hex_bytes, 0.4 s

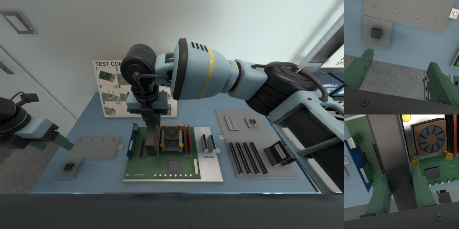R -68 333 243, 0 100 0, 100 0 0, 29. L -375 346 158, 0 100 0, 100 0 -1, 78. Base. Head 0 50. Camera 524, 0 77 64, 100 0 0

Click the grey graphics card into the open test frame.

723556A99800800800FFE8008008008008008004AB800800800800800
